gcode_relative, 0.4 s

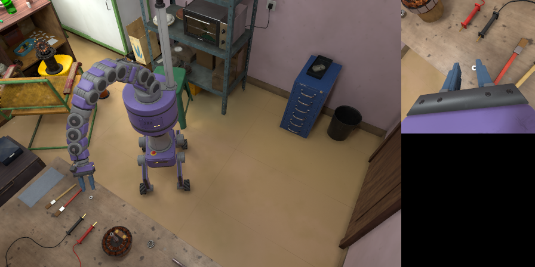R 658 -283 348, 65 9 -76, 12 -99 -2, 35. Base. Camera 1355 241 1653, -60 4 -80, 8 100 -1

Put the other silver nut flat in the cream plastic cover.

G91 G1 X16.8 Y-7.6 Z-31.3 A0.0 B-0.1 C10.8 S35.3
